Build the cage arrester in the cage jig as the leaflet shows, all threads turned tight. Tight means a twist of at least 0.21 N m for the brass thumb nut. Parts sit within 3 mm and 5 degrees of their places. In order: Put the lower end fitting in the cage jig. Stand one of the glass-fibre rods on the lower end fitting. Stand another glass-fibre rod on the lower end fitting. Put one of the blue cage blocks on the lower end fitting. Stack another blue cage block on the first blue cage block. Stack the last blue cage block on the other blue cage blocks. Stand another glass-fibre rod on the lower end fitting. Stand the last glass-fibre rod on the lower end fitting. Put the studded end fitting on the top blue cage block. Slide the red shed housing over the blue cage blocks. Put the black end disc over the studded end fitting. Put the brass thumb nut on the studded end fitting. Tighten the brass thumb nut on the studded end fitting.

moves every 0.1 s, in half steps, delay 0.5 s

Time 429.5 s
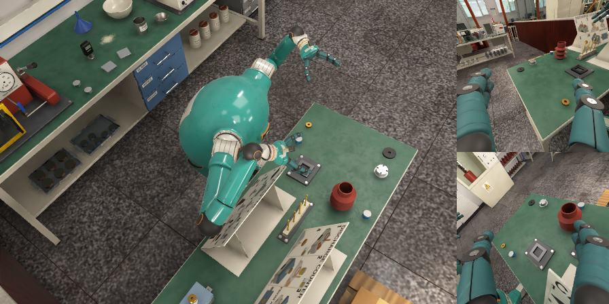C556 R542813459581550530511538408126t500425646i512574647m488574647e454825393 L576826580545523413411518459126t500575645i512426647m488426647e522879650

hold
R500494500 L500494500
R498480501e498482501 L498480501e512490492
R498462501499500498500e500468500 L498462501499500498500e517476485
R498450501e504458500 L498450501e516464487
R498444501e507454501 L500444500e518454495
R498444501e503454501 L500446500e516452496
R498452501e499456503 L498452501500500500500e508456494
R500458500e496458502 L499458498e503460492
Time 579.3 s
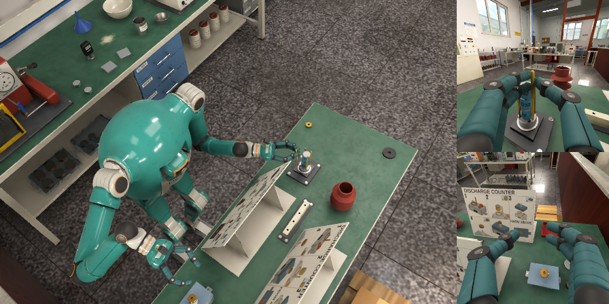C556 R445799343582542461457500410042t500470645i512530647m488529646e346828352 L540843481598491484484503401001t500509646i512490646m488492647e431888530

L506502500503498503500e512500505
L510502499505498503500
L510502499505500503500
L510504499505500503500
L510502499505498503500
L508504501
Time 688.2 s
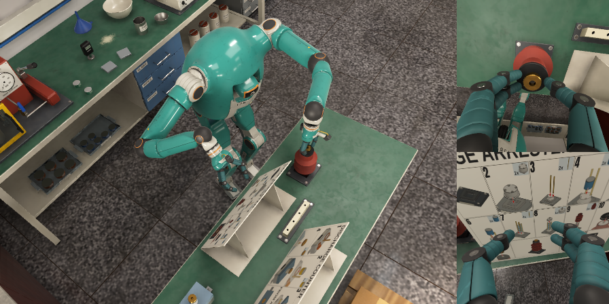C556 R482835442557564448433500426059t500461645i512538647m488537646e382832484 L549836480498600498446497416035t500527646i512474647m488474646e566792554

Li500505500m500499500
Lt500489496i500505498m500505498
Lt500481493i500510496m500511496
Lt500478491i500512495m500514495
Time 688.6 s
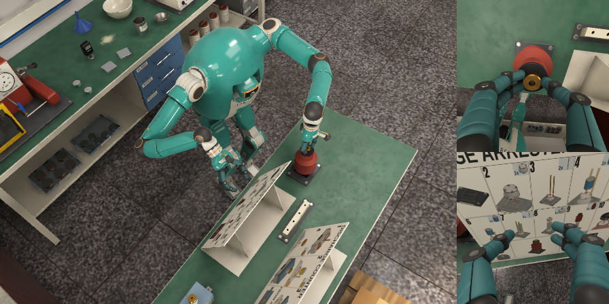C556 R481835442557564448433500426059t500461645i512538647m488537646e382832484 L549836480498600498445497416025t500521646i512480647m488479647e566792554

Lt500484494i500511496m500512496
hold
hold
L500500500500542500500
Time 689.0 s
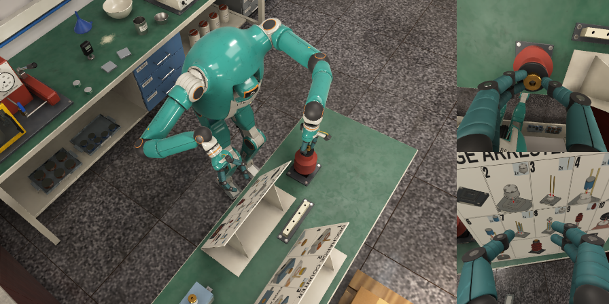C556 R482835442557564448433500426059t500461645i512538647m488537646e382832484 L549836480498600498445497416022t500521646i512483647m488480646e566791554

L499500502500586500500
L499500502499602502500
L499500502499604502500
L499500502500604500500e502496501
L499500502502602501500
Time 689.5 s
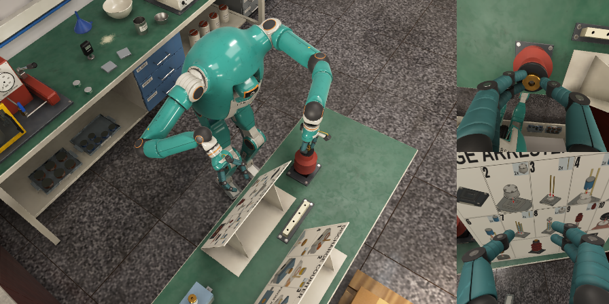C556 R481835442557564448433500426059t500461645i512538647m488537646e382832484 L549836480498600498445497416021t500519645i512482647m488480646e566792554

L500500503500602503500
L500500503499602502500
L500500503499604502500t500484494i500512495m500513496
L500500503502602501500t500485495i500511496m500512496e500496503
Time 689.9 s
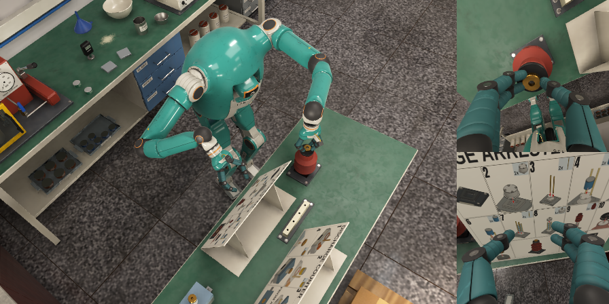C556 R482835442557564449433500426059t500461645i512538647m488537646e382832484 L549836480498600498404497471021t500519645i512482647m488480646e566793554

L500502503502602501500t500484494i500512496m500513496
L502502501499604502500t500482493i500513495m500515495
L502500501500604503500t500484494i500512496m500513496
L503500502502604501500t500482493i500513495m500515495
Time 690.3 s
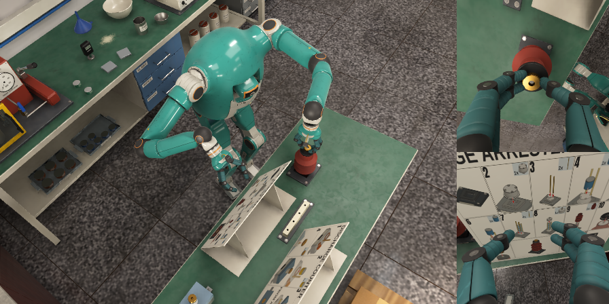C556 R482835442557564449433500426059t500461645i512538647m488537646e382832484 L549836481498600498411499546021t500519645i512482647m488480646e567793554

L502502501500602500500t500481492i500514495e502496501
L502500501499602502500
L504500501500604503500
L503500500502598501500t500479491i500516494m500517494
